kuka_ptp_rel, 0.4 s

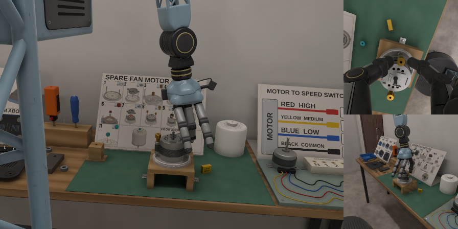R joints 15 58 -11 115 -143 -1 -74, 567 -278 944, 5 -18 -98, -96 -28 1, 26, tips 0 -26 176, 30 124 157, 0 23 178, -30 125 157. Torso joints 796. Base. Camera -286 -278 1285, 95 6 -32, 9 -99 6

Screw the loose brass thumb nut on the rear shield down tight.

PTP_REL {A1 0.28, A2 0.08, A3 0.20, A4 0.06, A5 -0.08, A6 0.23, A7 -0.09}
GRIP(22.9)
SET_thumb({thumb_x 0.0, thumb_y 1.9, thumb_z -0.1})
SET_middle({middle_x 0.0, middle_y -1.9, middle_z -0.1})
